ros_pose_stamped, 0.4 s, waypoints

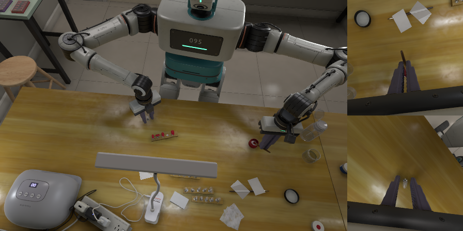R 356 -159 12, -1 0 -100, -72 69 0, 28. L 420 353 113, 12 2 -99, 14 -99 0, 7. Base. Camera 801 43 890, -49 -8 -87, -22 98 3
right_pose: {position: {x: 0.3562, y: -0.1585, z: 0.0121}, orientation: {x: 0.394, y: -0.919, z: -0.001, w: 0.003}}
right_gripper: {position: 0.0281}
left_pose: {position: {x: 0.4203, y: 0.3531, z: 0.1133}, orientation: {x: -0.996, y: -0.070, z: -0.058, w: 0.003}}
left_gripper: {position: 0.0067}
base: {forward: 0.0000, left: 0.0000, turn_left: 0.000}

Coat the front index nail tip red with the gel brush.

right_pose: {position: {x: 0.3562, y: -0.1586, z: 0.0114}, orientation: {x: 0.394, y: -0.919, z: -0.002, w: 0.005}}
right_gripper: {position: 0.0101}
left_pose: {position: {x: 0.4204, y: 0.3532, z: 0.1135}, orientation: {x: -0.996, y: -0.070, z: -0.058, w: 0.004}}
left_gripper: {position: 0.0004}
base: {forward: -0.0001, left: 0.0000, turn_left: 0.000}
